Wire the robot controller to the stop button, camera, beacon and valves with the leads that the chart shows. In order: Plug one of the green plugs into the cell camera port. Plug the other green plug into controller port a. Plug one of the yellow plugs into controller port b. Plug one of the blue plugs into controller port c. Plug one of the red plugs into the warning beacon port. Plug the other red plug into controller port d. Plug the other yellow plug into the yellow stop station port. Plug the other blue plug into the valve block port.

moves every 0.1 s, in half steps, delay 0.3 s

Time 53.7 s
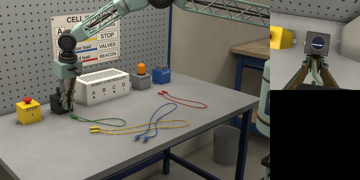C520 R414664646491599510575500566014e528528633

hold
hold
R500500500
hold
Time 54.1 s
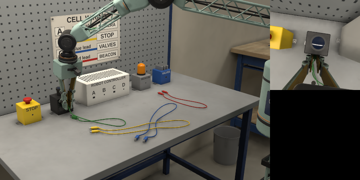C520 R414664646491599510575500566014e528528633

R500500500
R504500497498498500508
R509500492494494503500
R518498489487488506500
R526496484481480509500
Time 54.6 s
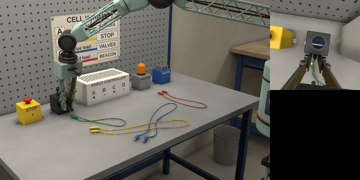C520 R415664645491599510575500566028e528528633

R531494481477476510500
R533496478473474509500
R533496480473476507500
R529496481474476504500
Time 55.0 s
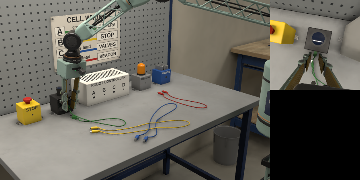C520 R418664643486599502569508572036e530519636

R525498482476480502500
R518498487480484501500
R513498492486488500500
R509498494490492502500
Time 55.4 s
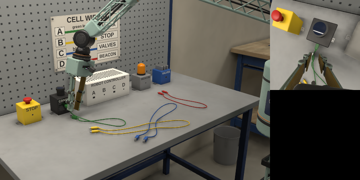C520 R425664639482597484555523580036e534511643

R506500497492494501500
R504498499
R502498498496498499500
R502500498498498498500
